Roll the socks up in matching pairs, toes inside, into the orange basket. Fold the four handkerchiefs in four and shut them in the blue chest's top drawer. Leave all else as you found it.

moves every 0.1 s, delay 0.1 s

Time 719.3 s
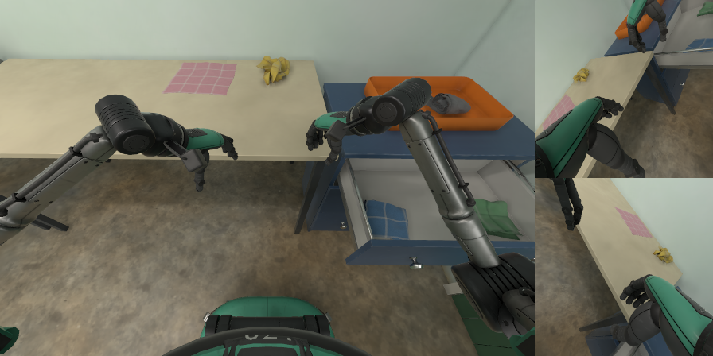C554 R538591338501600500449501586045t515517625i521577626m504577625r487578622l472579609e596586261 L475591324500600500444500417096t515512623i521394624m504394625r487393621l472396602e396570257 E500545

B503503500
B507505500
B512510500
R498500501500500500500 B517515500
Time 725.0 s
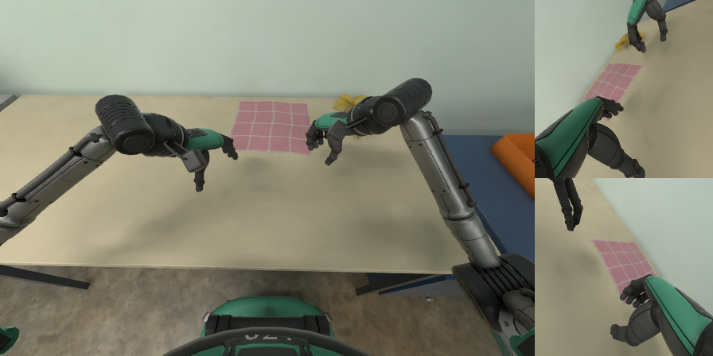C554 R538591338500600500449500586045t515517625i521577626m504577625r487578622l472579609e596586260 L475592325500600500444500417096t515512623i521395624m504394625r487393621l472396602e396570257 E500545

R500506528500509500500 L504506536500493500500t500485501i500515501m500513501r500512500l500508504
R500506528500509500500 L503506535500493500500t500488500i500513500m500513500r500512500
R499505527501509500500 L503505535501492500500t500495500i500506500m500512500r500512500l500505502
R500505527501509500500 L503505534501492500500t500495500i500504500m500505500r500505500l501508503
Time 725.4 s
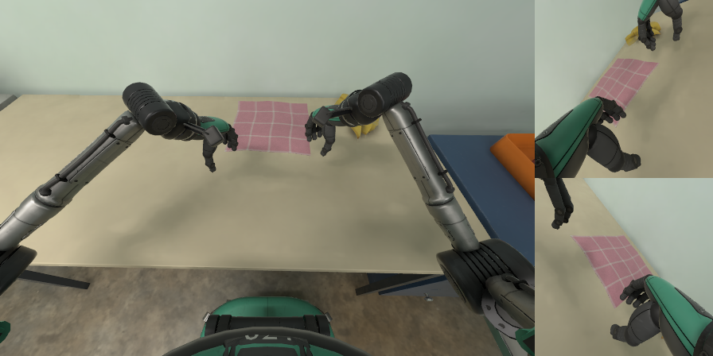C554 R538594348500600499459501591045t515517625i521577626m504577625r487578622l472579609e591586266 L476594337500600499452500412071t515496625i521412625m504408625r487406621l472404606e403573264 E500545

R500506527501509500500 L503505535501493500500t500498500i500501500m500499500r500505500l500508502
R500506527501510500500 L503506535501493500500t500492500i500504500m500499500
R500506527500510499500 L503506535501492501500t500499500i500501500m500503500l500502500
R499506527500509499500 L503505535501492500500t500496500i500502500m500503500
